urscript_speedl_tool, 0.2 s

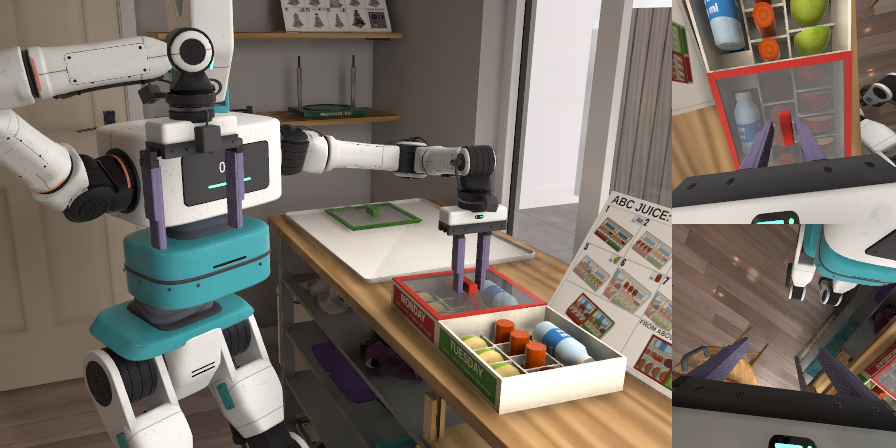R -204 296 941, 0 100 0, 67 0 74, 128. L 276 516 1267, 0 100 -1, -95 0 -31, 39. Base. Camera 1394, 0 29 96, 100 0 0

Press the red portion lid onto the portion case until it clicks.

speedl(in_tool([0.000, 0.000, 0.000, 0.00, 0.00, 0.00]), a=5) # right
rq_move(0) # right
speedl(in_tool([-0.001, -0.001, -0.025, 0.00, 0.00, 0.00]), a=5) # left
rq_move(176) # left
set_base([0.000, 0.000, 0.00])
